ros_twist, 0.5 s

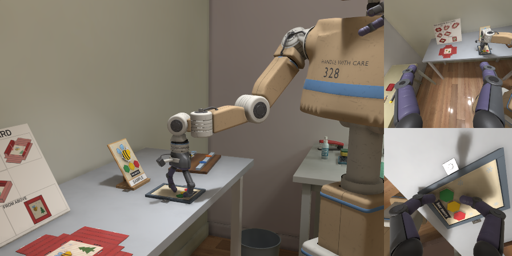R 473 -332 13, 0 0 -100, 9 -100 0, 44, tips 0 -31 131, 0 29 131. L 347 238 537, 67 -58 -46, -71 -67 -21, 126, tips 0 75 146, 0 -74 147. Base. Camera 1108 801 484, -51 -84 -19, -86 52 0

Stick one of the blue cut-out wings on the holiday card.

right_twist: {linear: {x: -0.013, y: -0.023, z: 0.033}, angular: {x: -0.09, y: -0.19, z: 0.34}}
right_gripper: {position: 0.041}
right_thumb: {thumb_x: 0.000, thumb_y: 0.003, thumb_z: -0.001}
right_index: {index_x: 0.000, index_y: -0.003, index_z: -0.001}
left_twist: {linear: {x: 0.000, y: 0.000, z: 0.000}, angular: {x: 0.00, y: 0.00, z: 0.00}}
left_gripper: {position: 0.126}
left_thumb: {thumb_x: 0.000, thumb_y: 0.000, thumb_z: 0.000}
left_index: {index_x: 0.000, index_y: 0.000, index_z: 0.000}
cmd_vel: {linear: {x: 0.000, y: 0.000}, angular: {z: 0.000}}
